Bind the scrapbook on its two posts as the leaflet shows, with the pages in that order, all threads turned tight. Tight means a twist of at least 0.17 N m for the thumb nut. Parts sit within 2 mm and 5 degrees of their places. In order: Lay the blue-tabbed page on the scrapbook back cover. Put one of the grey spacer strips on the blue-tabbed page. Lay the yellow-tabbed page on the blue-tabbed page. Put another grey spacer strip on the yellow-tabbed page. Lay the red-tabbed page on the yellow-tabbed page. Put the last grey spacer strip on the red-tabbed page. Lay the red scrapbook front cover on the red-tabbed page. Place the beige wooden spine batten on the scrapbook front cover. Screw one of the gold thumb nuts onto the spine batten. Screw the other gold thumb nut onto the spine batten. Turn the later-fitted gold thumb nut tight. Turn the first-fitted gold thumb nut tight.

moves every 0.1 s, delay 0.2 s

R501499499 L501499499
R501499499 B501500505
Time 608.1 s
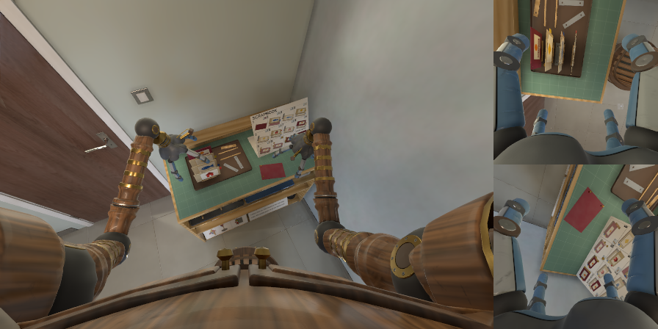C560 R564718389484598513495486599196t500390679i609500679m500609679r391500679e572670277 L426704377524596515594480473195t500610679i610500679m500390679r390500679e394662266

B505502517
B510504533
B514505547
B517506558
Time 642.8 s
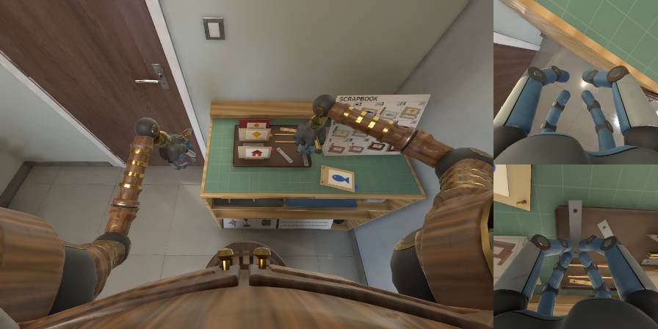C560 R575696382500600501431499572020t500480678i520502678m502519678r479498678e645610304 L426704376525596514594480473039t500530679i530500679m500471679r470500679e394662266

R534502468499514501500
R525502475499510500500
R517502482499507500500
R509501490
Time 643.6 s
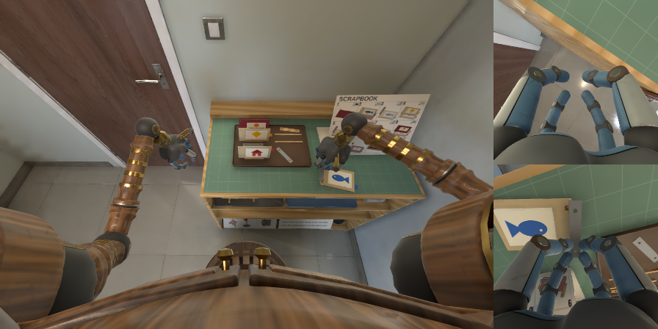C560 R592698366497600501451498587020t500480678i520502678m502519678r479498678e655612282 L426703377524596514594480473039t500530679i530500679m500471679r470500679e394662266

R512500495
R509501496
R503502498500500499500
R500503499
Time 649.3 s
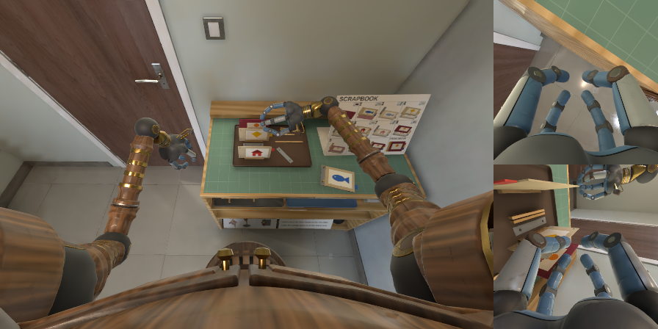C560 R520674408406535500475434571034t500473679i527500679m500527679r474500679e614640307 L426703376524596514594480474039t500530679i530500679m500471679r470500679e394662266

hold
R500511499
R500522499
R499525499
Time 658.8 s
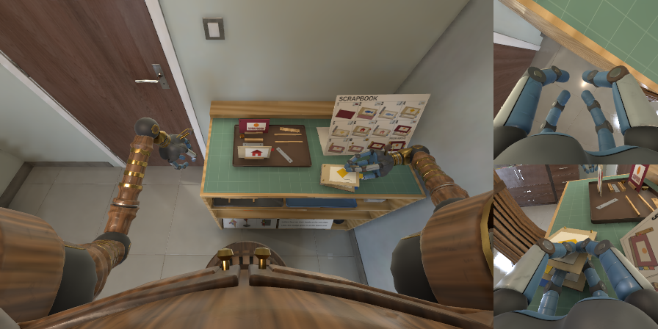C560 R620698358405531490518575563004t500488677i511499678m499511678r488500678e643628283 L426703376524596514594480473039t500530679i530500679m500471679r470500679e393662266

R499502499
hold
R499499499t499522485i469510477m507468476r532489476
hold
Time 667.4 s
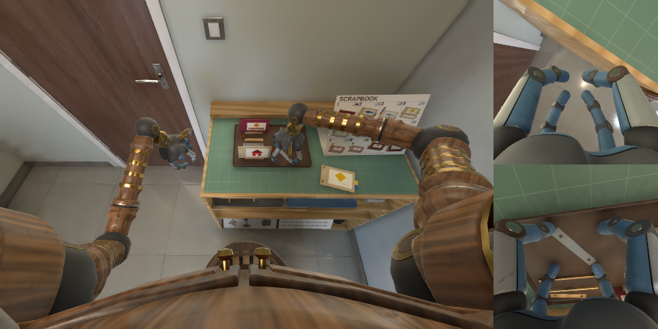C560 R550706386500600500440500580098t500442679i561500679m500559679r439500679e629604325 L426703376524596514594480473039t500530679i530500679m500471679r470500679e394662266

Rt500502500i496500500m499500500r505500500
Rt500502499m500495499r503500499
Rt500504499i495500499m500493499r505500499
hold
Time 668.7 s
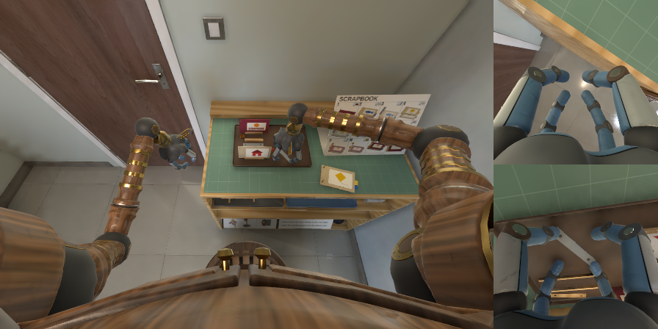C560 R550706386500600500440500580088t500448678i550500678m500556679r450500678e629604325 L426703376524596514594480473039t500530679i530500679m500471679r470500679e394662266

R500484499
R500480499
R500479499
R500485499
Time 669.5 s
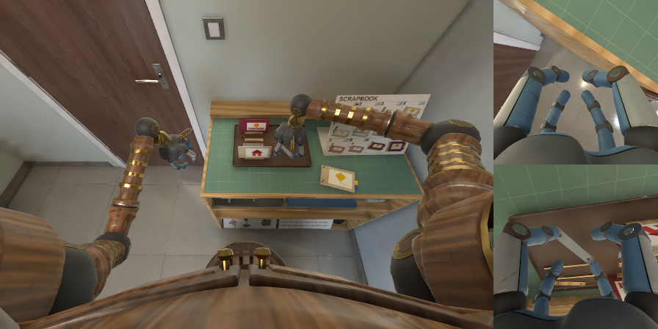C560 R550696385500600500440500580088t500447679i550500678m500555679r450500678e632600325 L426703376524596514594480473039t500530679i530500679m500471679r470500679e394662266

R510498492500505500500e507498494
R523497485500510500500e517498484
R535496478500517500500e526501472
R542495473500522500500e531502464
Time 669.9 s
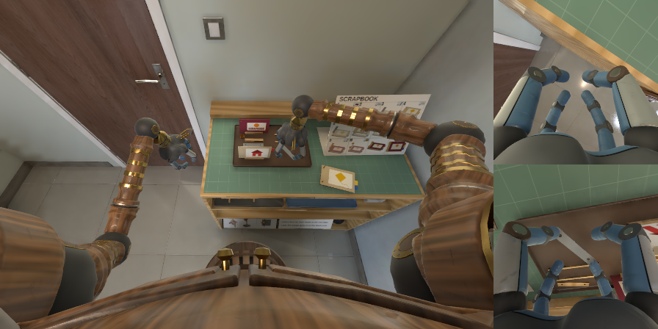C560 R555695382500600500446500584088t500447679i550500678m500555679r450500678e636599321 L426704376525596514594480473039t500530679i530500679m500471679r470500679e394662266

R545494472500525500500
R544494472499527500500
R543497473499528499500
R543500473499527499500e521505457
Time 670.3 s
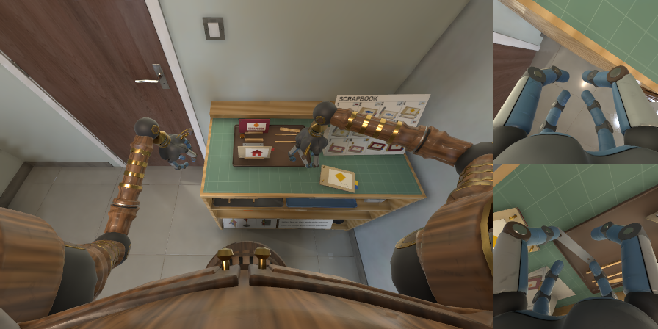C560 R574693371500600500481500598088t500447679i550500678m500555679r450500678e650601303 L426703376524596514594480473039t500530679i530500679m500471679r470500679e394662266

R541503474500524499500e518504458
R537507476500521499500e514505461
R528510481499515500500e508506471
R520510487500510500500e504505481
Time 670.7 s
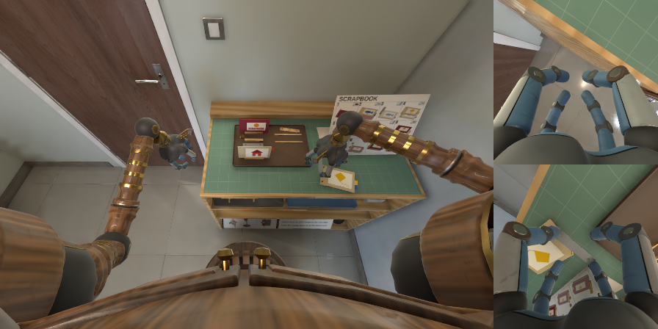C560 R592695360501600500519500598088t500447679i550500678m500555679r450500678e658603283 L426703376524596514594480473039t500530679i530500679m500471679r470500679e394662266

R510507493500505499500e501504491
Re500502499
R500499499
hold
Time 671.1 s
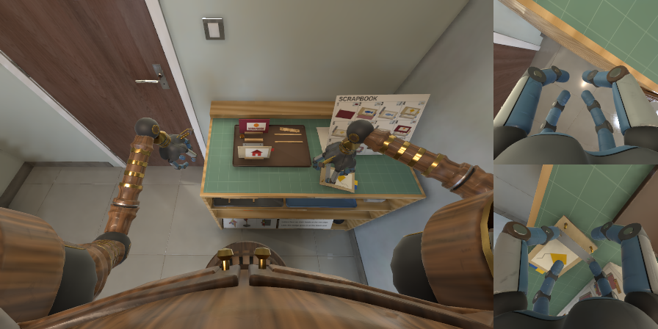C560 R597698357501600500528500596088t500447679i550500678m500555679r450500678e660605277 L426703377524596514594480473039t500530679i530500679m500471679r470500679e394662267

hold
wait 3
R498499499
hold
hold
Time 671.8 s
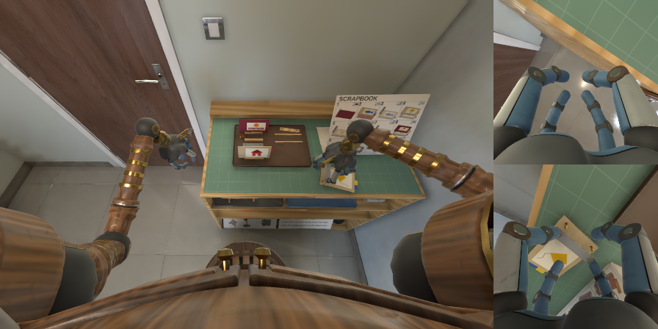C560 R597698357501600500528500596088t500447679i550500678m500555679r450500678e660605277 L426703377524596514594480473039t500530679i530500679m500471679r470500679e394662266

hold
R493500500500501500500
R487501501
R489502501
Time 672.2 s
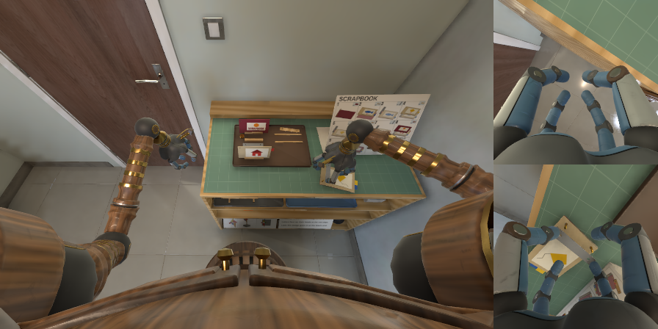C560 R596698357501600500528500596088t500447679i550500678m500555679r450500678e659605277 L426703377524596514594480473039t500530679i530500679m500471679r470500679e394662267

R496502500
R499503499
R500503499
R499503499
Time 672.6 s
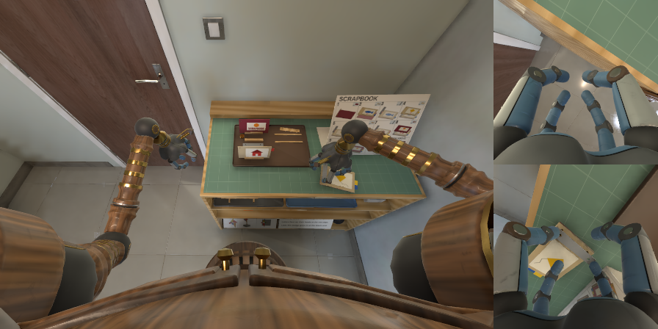C560 R594699357501600500529500596088t500447679i550500678m500555679r450500678e658607279 L426703376524596514594480473039t500530679i530500679m500471679r470500679e394662266

R499504499
R499504499
R499503499
R499503499
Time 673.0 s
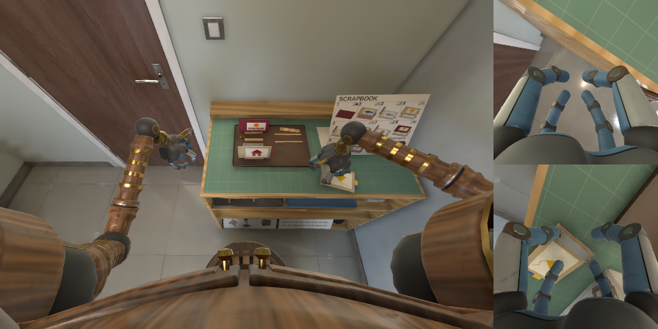C560 R594701357501600500529500596088t500447679i550500678m500555679r450500678e658608279 L426703377524596514594480473039t500530679i530500679m500471679r470500679e394662266

R500504499
R500504499
R500504499
hold
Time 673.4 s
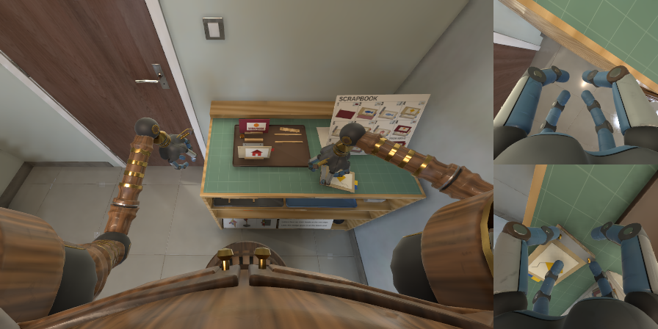C560 R594703357501600500529500596088t500447679i550500678m500555679r450500678e657609279 L426703377524596514594480473039t500530679i530500679m500471679r470500679e394662266

hold
R499499499
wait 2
Rt500500499i503500501m500497499r497500501
Rt500495500i508500501m500502500r492500501
Rt500491500i511500501m500506500r489500501
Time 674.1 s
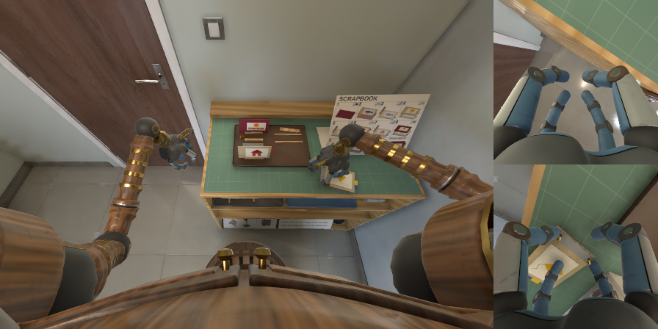C560 R594704357501600500529500596088t500447678i550500678m500555679r450500678e657609279 L426703377524596514594480473039t500530679i530500679m500471679r470500679e394662266

Rm500507500
Rr494500500
hold
hold
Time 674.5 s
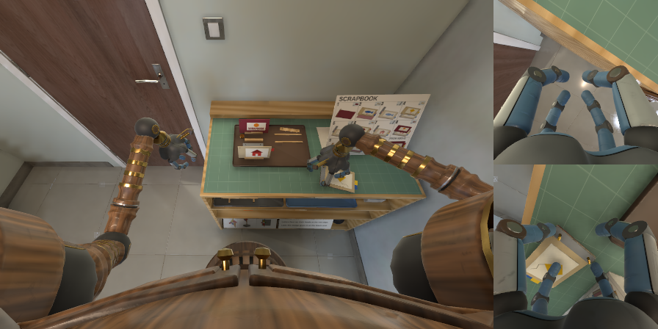C560 R594704357501600500529500596103t500439678i561500679m500561679r440500679e657609279 L426703377524596514594480473039t500530679i530500679m500471679r470500679e394662266

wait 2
R500498499
R500492499
R499484499
R499477499e505488503
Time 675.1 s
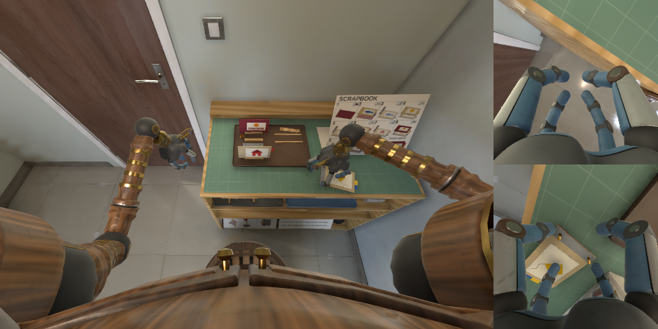C560 R594703357501600500529500596104t500439678i561500679m500562679r438500679e657609279 L426703376524596514594480473039t500530679i530500679m500471679r470500679e394662266

R499473499e505485504
R499472499e505486503
R499473499e504488503
R500483500e502493503
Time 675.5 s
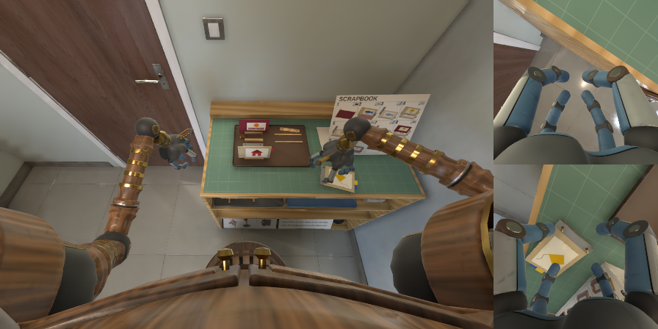C560 R594692357501600500529500596104t500439678i561500679m500562679r438500679e660603279 L426703377524596514594480473039t500530679i530500679m500471679r470500679e394662266

Re500497504
hold
hold
R487498504504495506500t500502500i497500500m500497500r503500500
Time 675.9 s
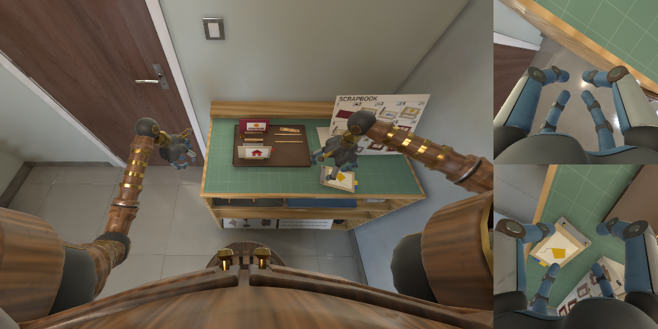C560 R594688357501600500529500596104t500439678i561500679m500562679r438500679e660601279 L426703377524596514594480474039t500530679i530500679m500471679r470500679e394662266

R475498508508491513500t500508500i492500500m500492500r508500500
R469498511511488518500t500511500i488500500m500488500r512500500
R468498512512485521500t500511500i488500500m500488500r512500500
R469499512513484522500t500511500i488500500m500488500r512500500
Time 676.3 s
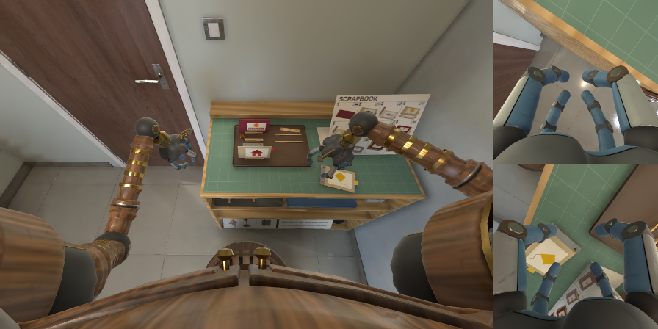C560 R584688361484598509517494598090t500446678i554500679m500555679r445500679e660606274 L426703376524596514594480473039t500530679i530500679m500471679r470500679e394662266

R470499512514484523500t500511500i488500500m500488500r512500500
R471499512515484523500t500511500i488500500m500488500r512500500
R472500512514484523500t500511500i488500500m500487500r512500500
R472500512514484523500t500511501i488500500m500487500r512500500
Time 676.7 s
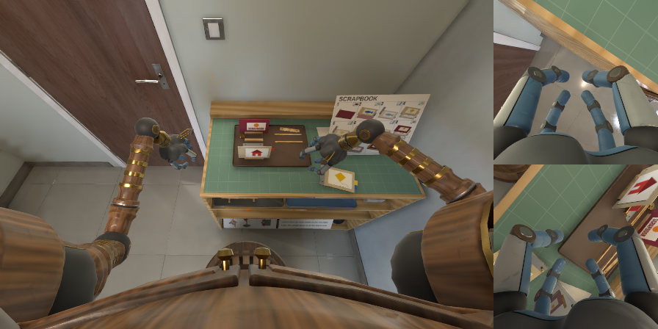C560 R570687367450585518497477597061t500460679i540500679m500540679r459500679e656618264 L426703377524596514594480473039t500530679i530500679m500471679r470500679e394662267

R472500513514484523500t500502500i498500499m500498499r502500499
R471500513514484523500t500508497i488500495m500488495r512500495
R469501513514485523500t500503500i497500500m500497500r503500500
R467501514513485522500t500503501
